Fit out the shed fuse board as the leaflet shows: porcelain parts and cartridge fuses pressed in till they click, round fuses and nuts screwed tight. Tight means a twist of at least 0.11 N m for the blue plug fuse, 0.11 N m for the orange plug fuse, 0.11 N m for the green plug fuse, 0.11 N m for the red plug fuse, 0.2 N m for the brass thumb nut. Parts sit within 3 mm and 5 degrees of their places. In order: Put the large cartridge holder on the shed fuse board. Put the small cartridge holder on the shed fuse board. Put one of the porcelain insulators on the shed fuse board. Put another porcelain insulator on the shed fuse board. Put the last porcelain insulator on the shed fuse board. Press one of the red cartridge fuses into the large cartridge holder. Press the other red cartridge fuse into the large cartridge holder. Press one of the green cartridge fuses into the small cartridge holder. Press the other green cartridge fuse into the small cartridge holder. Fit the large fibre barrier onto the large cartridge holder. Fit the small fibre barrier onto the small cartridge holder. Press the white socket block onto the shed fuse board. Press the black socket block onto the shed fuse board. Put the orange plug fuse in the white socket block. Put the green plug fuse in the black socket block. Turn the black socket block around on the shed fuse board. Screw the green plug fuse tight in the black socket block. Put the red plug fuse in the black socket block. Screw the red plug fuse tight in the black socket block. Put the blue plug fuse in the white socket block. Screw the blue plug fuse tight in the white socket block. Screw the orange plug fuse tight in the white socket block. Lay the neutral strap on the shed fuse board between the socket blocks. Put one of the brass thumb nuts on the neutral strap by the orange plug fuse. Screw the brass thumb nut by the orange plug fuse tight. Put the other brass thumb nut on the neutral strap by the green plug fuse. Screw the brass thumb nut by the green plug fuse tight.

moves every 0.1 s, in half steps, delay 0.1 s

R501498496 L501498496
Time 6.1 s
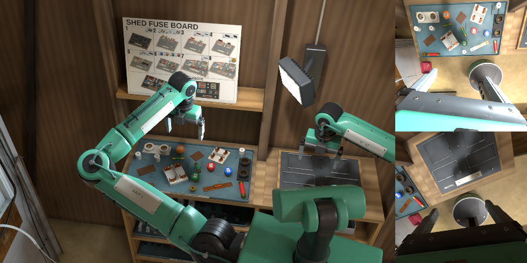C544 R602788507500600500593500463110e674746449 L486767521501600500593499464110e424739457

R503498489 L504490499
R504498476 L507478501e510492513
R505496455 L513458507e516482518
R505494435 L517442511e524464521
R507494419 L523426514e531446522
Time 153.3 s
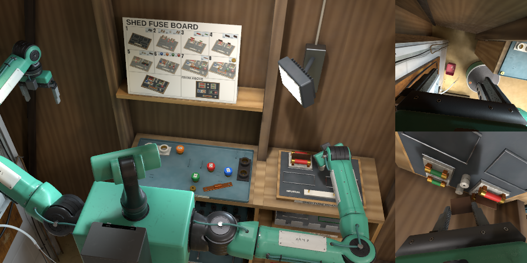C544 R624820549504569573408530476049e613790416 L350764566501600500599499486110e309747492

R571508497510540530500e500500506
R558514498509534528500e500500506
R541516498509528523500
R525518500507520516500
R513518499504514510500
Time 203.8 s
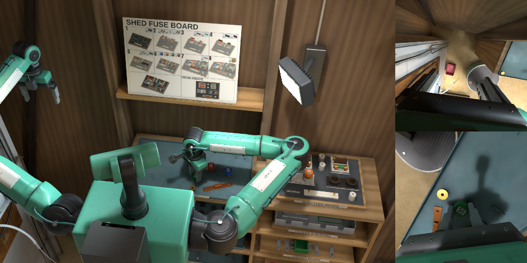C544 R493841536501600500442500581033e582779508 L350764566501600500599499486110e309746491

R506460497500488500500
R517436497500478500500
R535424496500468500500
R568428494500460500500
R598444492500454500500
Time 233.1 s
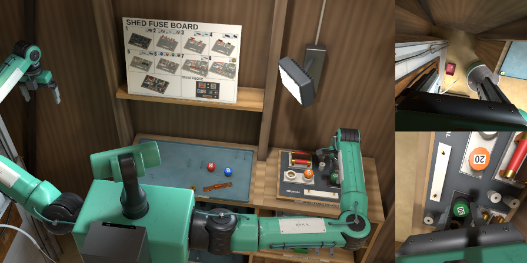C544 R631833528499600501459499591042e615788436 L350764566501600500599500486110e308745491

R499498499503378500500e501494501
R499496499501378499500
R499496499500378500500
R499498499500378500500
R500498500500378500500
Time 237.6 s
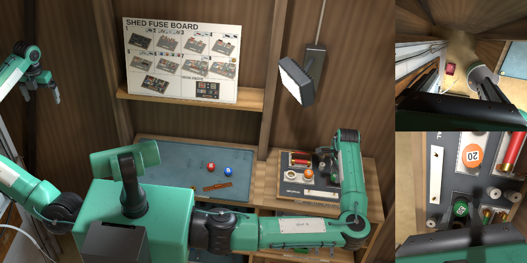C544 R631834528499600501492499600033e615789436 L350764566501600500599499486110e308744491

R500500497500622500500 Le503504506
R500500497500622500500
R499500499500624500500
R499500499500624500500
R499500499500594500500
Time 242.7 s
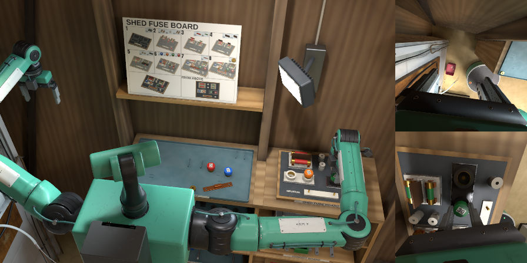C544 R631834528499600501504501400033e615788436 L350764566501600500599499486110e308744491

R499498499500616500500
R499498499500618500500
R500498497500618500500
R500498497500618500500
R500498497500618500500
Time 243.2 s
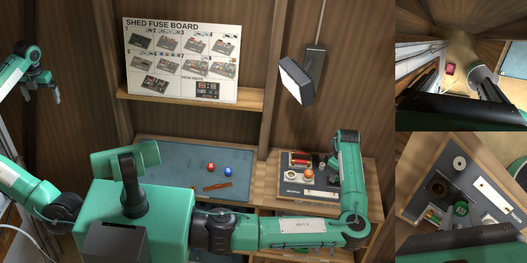C544 R631834528499600501418500442033e615788436 L350764566501600500599500486110e308744491

R499498499500618500500
R499498499499618501500
R499498499499618501500e500496506 Le503498500
R499498499500618500500
R500498497500618500500
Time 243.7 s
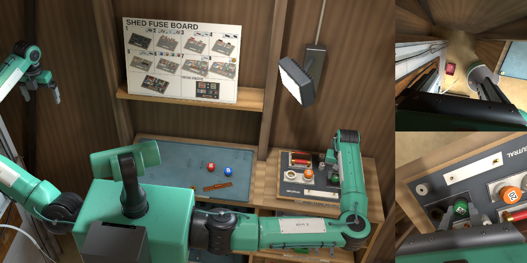C544 R631834528499600501410499544033e615788436 L350764566501600500599499486110e308744491

R499498499499618501500
R499498499500618500500
R499498499500618500500
R499498499500606500500
R497498497500584500500
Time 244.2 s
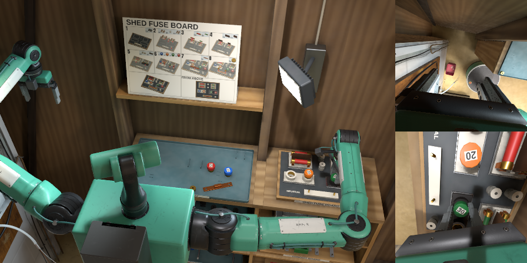C544 R631835528499600501495499600033e615788436 L350764566501600500599500486110e308744491

R499496499500560500500
R499496499500540500500
R499496499500524500500
R499496499500512500500
hold
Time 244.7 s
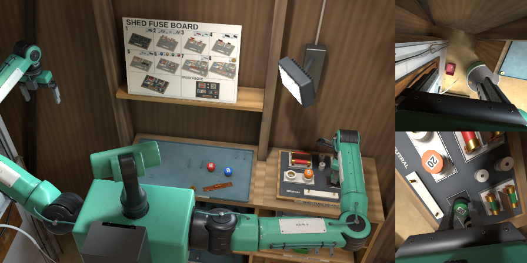C544 R631835528499600501544499590033e615789436 L350764566501600500599500486110e308744491

hold
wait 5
R497494497500500500510
R497494497500500500508
hold
hold
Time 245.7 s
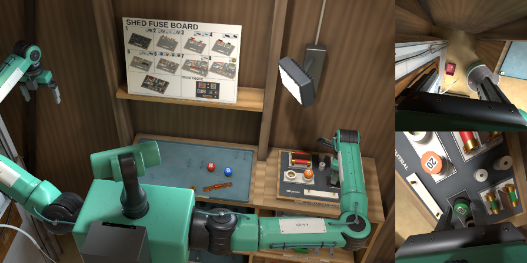C544 R631834528499600501545499589041e615788436 L350764566501600500599500486110e308744491

R500500500
hold
R500490500
R500470497
R480458500500492500503
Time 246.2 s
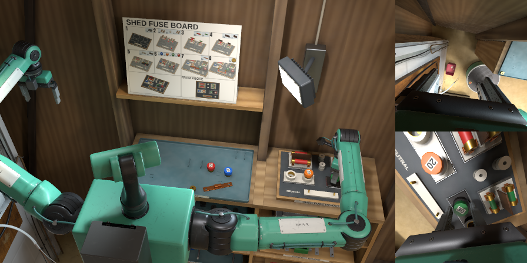C544 R631833528499600501545500589041e615788436 L350764566501600500599500486110e308744491

R446458506500476500503
R414470513500462500504
R388482516500454500500e502496516
R376492518500450500500e500498525
R373496518500450500500e502498533
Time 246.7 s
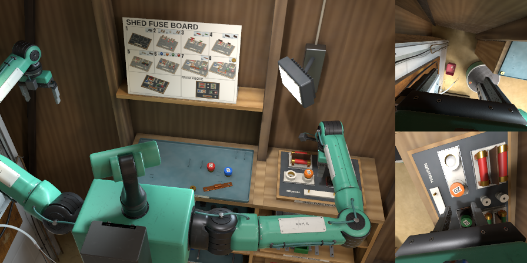C544 R612826531500600501518499598046e615788438 L350764566501600500599500486110e308744491

R373498518499450501500
R373496518499450501500
R373498518500450500500
R373500518501450501500
R374500516501452501500
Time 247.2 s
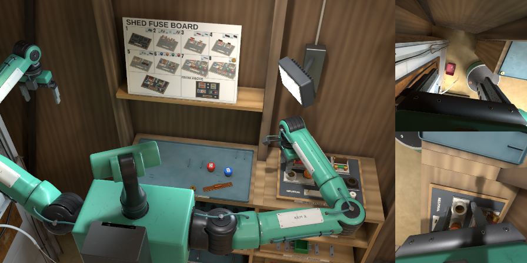C544 R579825536500600500473500596046e614788449 L350764566501600500599499486110e308744491

R374500516500452500500
R383498516500454500500e476502584
R391498516501458501500e474500581
R402498513501464501500e471500575
R411498513500466500500
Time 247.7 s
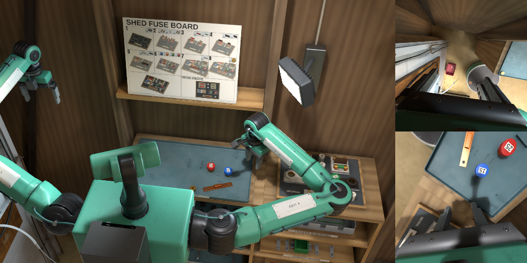C544 R548826540501600501437500577046e609789469 L350764566501600500599499486110e309745491

R415496515500468500500
R417502513499468501500
R414502516499468501500
R417504519499468501500
R421510517499470501500
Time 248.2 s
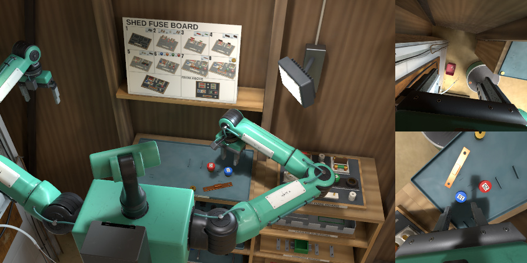C544 R526826545501600500417500555046e599791487 L350764566501600500599499486110e308744490

R431520516500472500500
R445526513501478501500
R462526510501482501500
R479520504501488501500
hold
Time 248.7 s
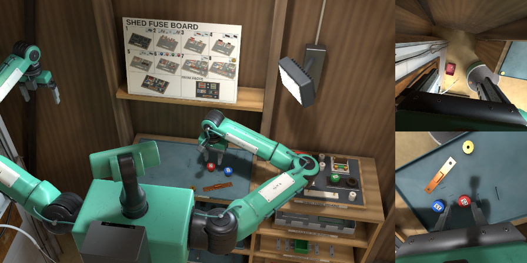C544 R511832549500600500407500537046e589794501 L350764566501600500599499486110e308744490

hold
hold
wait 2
R504502499
hold
hold
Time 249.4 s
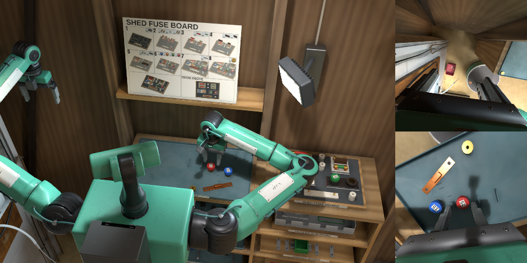C544 R510832549500600500407500536046e589795501 L350764566501600500599499486110e308744490

hold
R496506499 Le507506504
R492516500
R492526500500498500500
R497530500
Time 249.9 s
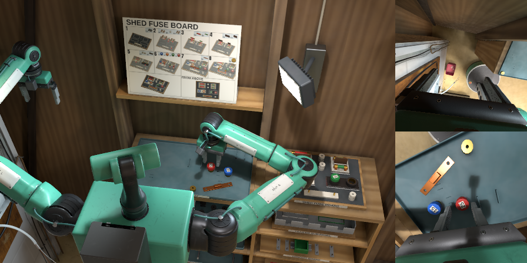C544 R510835549500600500407500536046e588797502 L350764566501600500599499486110e309746491

R500530497
R501522499
hold
R501502496
hold
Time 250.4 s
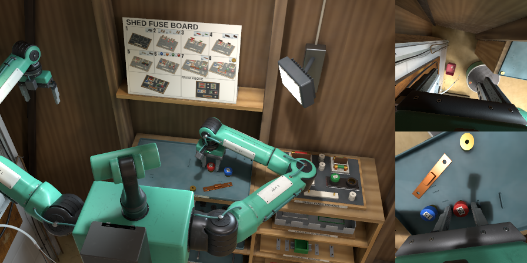C544 R509841549500600500406500535046e588800501 L350764566501600500599499486110e309745491

R501498499500500500460
R501500499500500500460
R501500499500500500460
R500500497500500500490
R501500499500500500490
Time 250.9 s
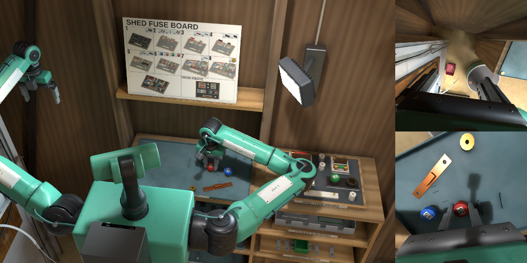C544 R509841549500600500406500535033e588800501 L350764566501600500599499486110e309745491

R501500499501500501490
hold
hold
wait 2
R501482496500494500500
R503460494500488500500
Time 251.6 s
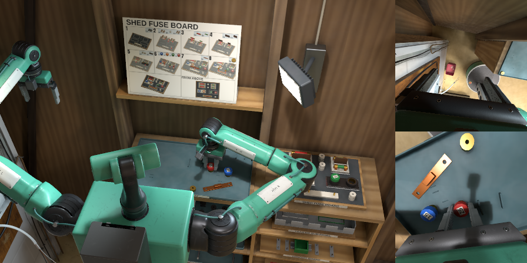C544 R509841549500600500406500535033e588800501 L350764566501600500599499486110e309745491

R511438491500480500500
R523430489500474500500
R541434484500470500500e525462474
R555446481500470500500e537448460
R572462478500468500500e544462445
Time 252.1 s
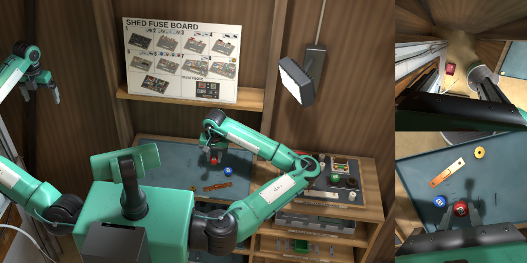C544 R514827547500600501401500516033e591793499 L350764566501600500599499486110e309745491

R586474475501466499500e548484432
R599488474501462499500e550500421
R606496473501460499500e549502413
R607498471503460497500
R609498472503460497500
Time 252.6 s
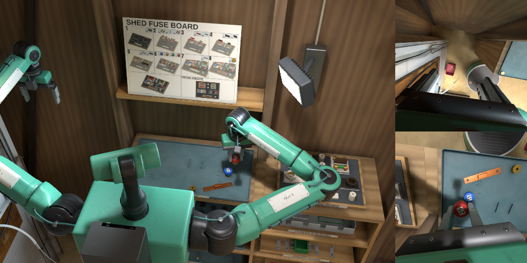C544 R536821541500600502401500484033e604788480 L350764566501600500599499486110e309745491

R600498475501464496500
R593500480500466497500
R583498484500470497500
R576498485499472499500
R576498485499472499500
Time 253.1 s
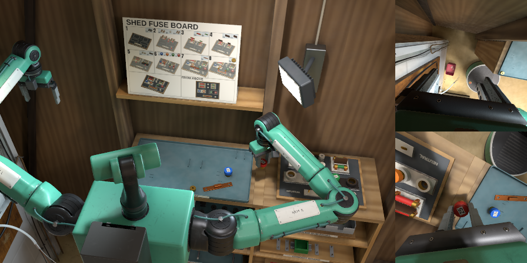C544 R562821536501600504411503454033e612789458 L350764566501600500599499486110e309745491

R581500487497472500500
R592498487497468500500
R600498487497464500500
R612498484499460499500
R622498482500458500500
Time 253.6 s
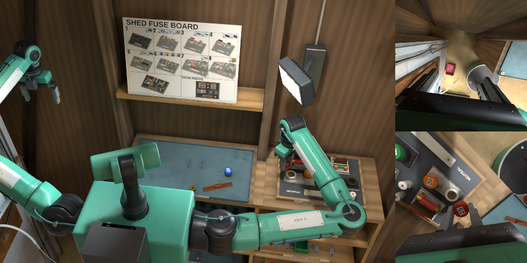C544 R585821533500600502428501431033e614789446 L350764566501600500599499486110e309745491

R624498482499456501500
R626498484497456500500
R626498484499456499500
R624498482501456499500
R619502482501456499500
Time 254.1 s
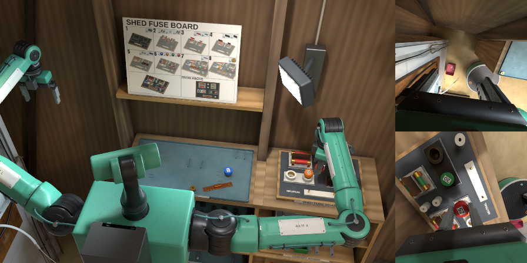C544 R617821529499600500460500408033e615788438 L350764566501600500599499486110e309745491

R613506482500458497500
R595514487500464497500
R573520491500470497500e499496513 Le503498503
R547526495501478499500
R525526497501484499500
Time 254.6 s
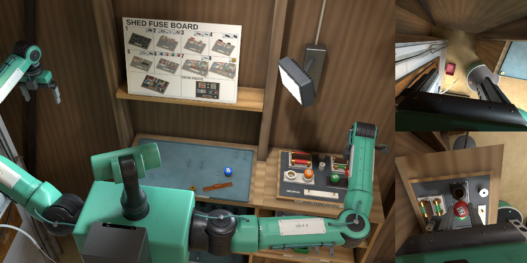C544 R644825525499600501493501400033e615788438 L350764566501600500599500486110e309745491

R510518499
hold
hold
hold
hold
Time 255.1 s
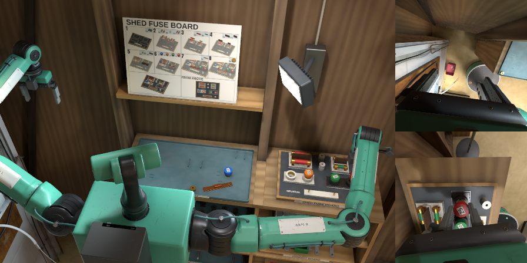C544 R648829525499600501500501400033e615789439 L350764566501600500599499486110e309745491

hold
R494496500
hold
R496496499
hold
hold
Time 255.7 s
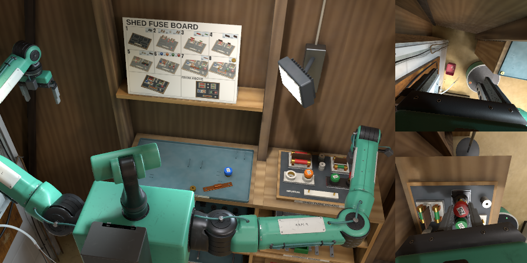C544 R648828525499600501500501400033e615789439 L350764566501600500599500486110e309745491

R500506497
R501514499503500500500
R501514499
R499510499
R499508499
R499506499
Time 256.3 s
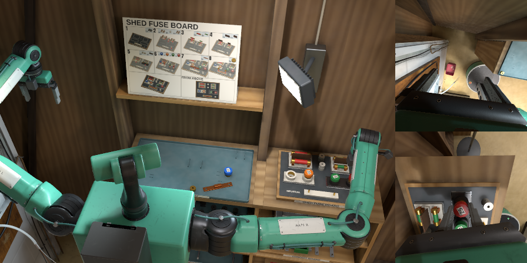C544 R648831525499600502500502400033e615789438 L350764566501600500599500486110e309745491

R499504499
hold
hold
R499504499500548500500
R500504497500596500500
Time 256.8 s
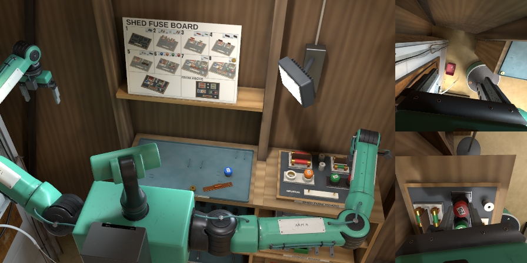C544 R648832525499600502497502400033e615789438 L350764566501600500599499486110e309745491

R500504497501618501500
R500504497501620501500
R500504497501622501500
R500504497501622501500
R500504497501620501500
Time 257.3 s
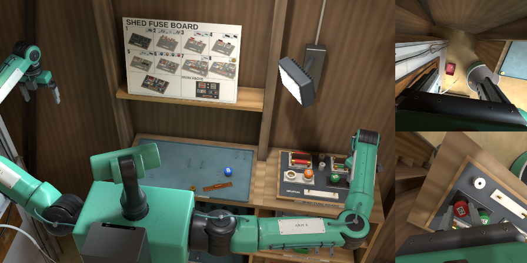C544 R648832525500600502411501454033e615789438 L350764566501600500599499486110e309745491

R500504497501620501500
R500504497500622503500
R500504497501622504500
R500504497503622503500e500494500 Le503498503
R500504497501622501500
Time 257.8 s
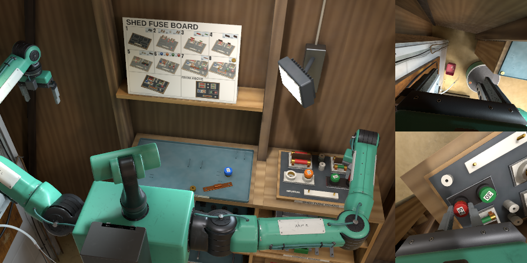C544 R648832525500600502418499557033e615790437 L350764566501600500599499486110e309745491

R500502497501620504500
R500502497503622503500
R500502497503622503500
R500502497503622503500
R500502497503620503500
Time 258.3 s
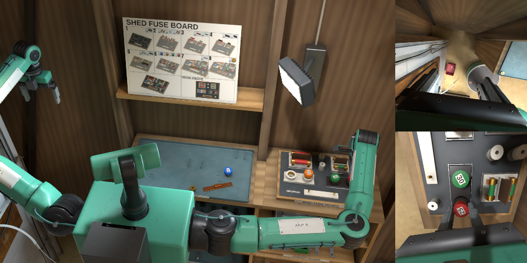C544 R647832525500600502512498599033e615789438 L350764566501600500599499486110e309745491

R500502497501622501500
R500502497501622501500
R500502497501622501500
R500502497501622501500
R499502496501614501500
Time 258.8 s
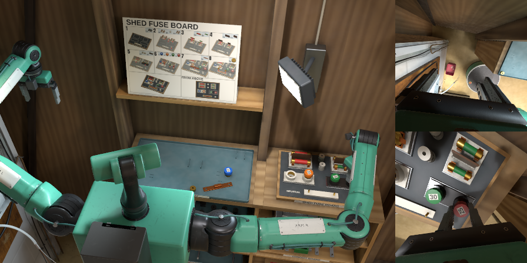C544 R648833526500600502593499535033e615790438 L350764566501600500599499486110e309745491

R499502496501572501500
R499502496500530500500
hold
hold
R499498496499500501510
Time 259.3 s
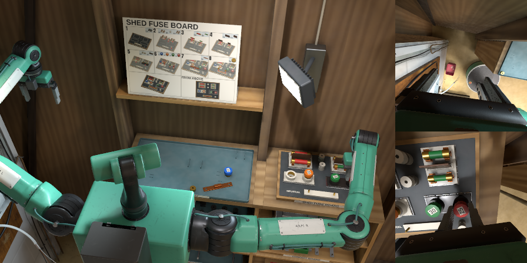C544 R648833526500600503600500493033e615790437 L350764566501600500599499486110e309745491

R499496496499492501509e501494504
R499496496500450500500e501494501
R497496497500406497500
R499498499500382497500
R500498500499378499500
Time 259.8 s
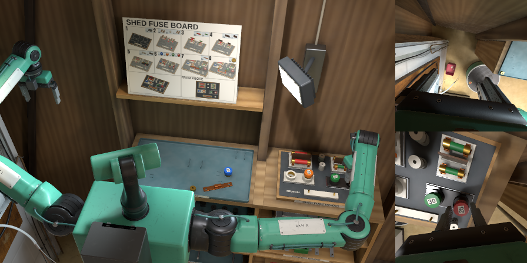C544 R648832525500600503593499537042e615789437 L350764566501600500599499486110e309745491

R499498499499378499500
R499498499499378499500
R499496499500378497500
R499498499500378497500
R497498497500378497500
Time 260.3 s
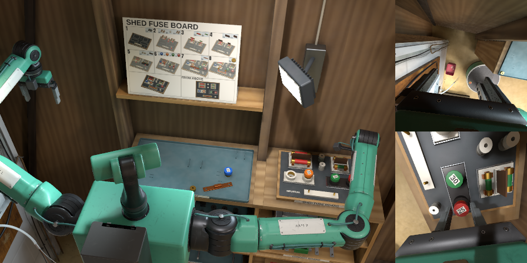C544 R648832525500600502509498600042e615790438 L350764566501600500599500486110e309745491

R499498499499378499500
R499496499499378499500e500494503 Le504498504
R499498499500378500500
R499496499501378499500
R500498497500378497500
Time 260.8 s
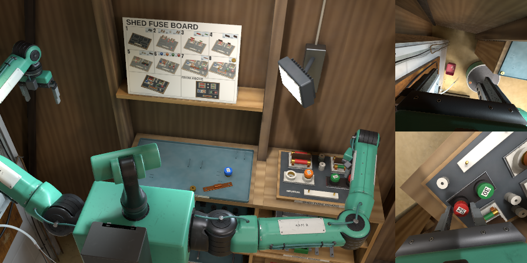C544 R648832525499600502415498552042e615789437 L350764566501600500599499486110e309745490

R500498497500378497500
R499498499499378499500
R499498499499378499500
R499498499499378499500
R499498499500376500500
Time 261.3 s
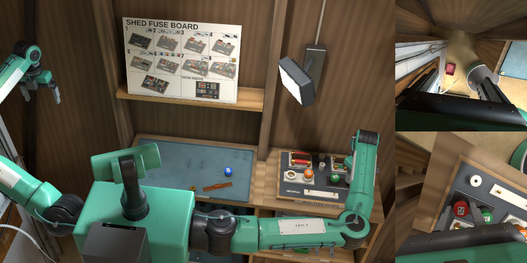C544 R648832525500600502415501447042e615789437 L350764566501600500599499486110e309745490

R499498499501378499500
R499498499500378497500
R499498499500378497500
R499496499499376499500e501496504
R499496499499378499500
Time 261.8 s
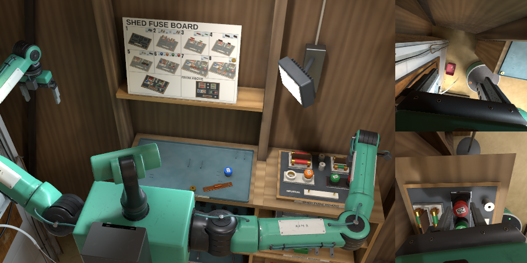C544 R648833525500600503510503401042e615790437 L350764566501600500599499486110e309745490

R499498499499378499500
R499500499499386499500
R499498499501426499500
R499496499501472499500
hold
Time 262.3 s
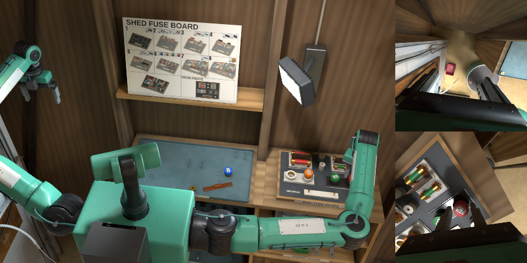C544 R648833525500600503583502444042e615789437 L350764566501600500599499486110e309745490

hold
R499498499500500500460
R499498499500500500460
R500498497500500500466
hold
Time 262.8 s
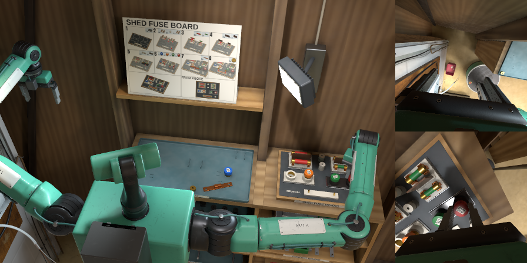C544 R648832525500600503583501444033e615789437 L350764566501600500599499486110e309745490

R499498499500508500500
R499498499500550500500
R499498499500594503500
R499500499500618503500
R499500499501622501500
